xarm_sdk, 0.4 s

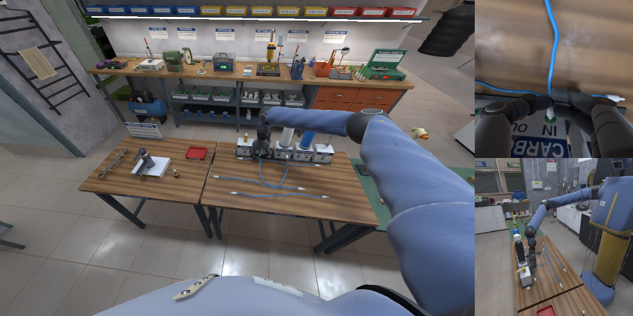R 898 -118 42, 11 -1 -99, 4 100 -1, 0, tips 0 -15 160, 15 4 161, -15 10 161. Base. Camera 137 -1 858, 68 3 -74, 4 -100 0
arm.set_servo_cartesian([897.5, -117.9, 41.9, -179.7, 6.6, 177.7])
arm.set_gripper_position(0)
arm.move_thumb(0.0, -15.4, 159.8)
arm.move_index(15.2, 3.7, 160.8)
arm.move_middle(-15.2, 10.4, 160.9)
base.move(0.0, 0.0, 0.0)

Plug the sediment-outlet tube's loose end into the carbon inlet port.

arm.set_servo_cartesian([900.7, -118.4, 41.5, -179.8, 6.5, 177.7])
arm.move_thumb(0.0, 8.8, 141.8)
arm.move_index(15.2, -15.3, 146.8)
arm.move_middle(-15.2, -10.8, 147.8)
base.move(0.1, 0.0, 0.0)
